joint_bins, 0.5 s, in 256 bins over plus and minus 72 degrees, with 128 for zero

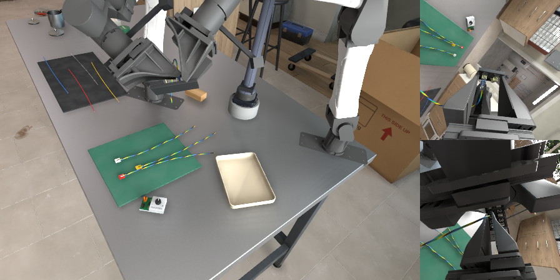R joints 5 -23 125 35 31 83, 296 -111 262, 28 88 -38, 65 12 75, 9. L joints 73 15 73 50 128 -34, 307 -77 260, 74 -32 -59, 65 12 75, 44. Camera 736 92 533, -71 -19 -68, -33 94 9

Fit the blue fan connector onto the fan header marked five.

128 129 128 127 130 128 0 128 128 128 127 127 129 115
